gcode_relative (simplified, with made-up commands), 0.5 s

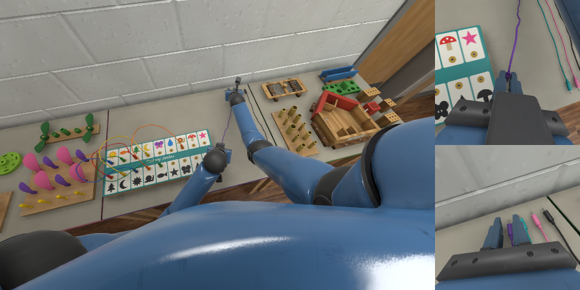R 799 -246 45, 86 -12 -50, -13 -99 0, 23. L 398 -93 100, 53 -22 -82, -38 -92 0, 11. Base. Camera 92 -13 769, 45 -9 -89, -20 -98 0

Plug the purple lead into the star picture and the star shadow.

T2 G91 G1 X0.0 Y0.0 Z0.0 A0.0 B0.0 C0.0 S0.0
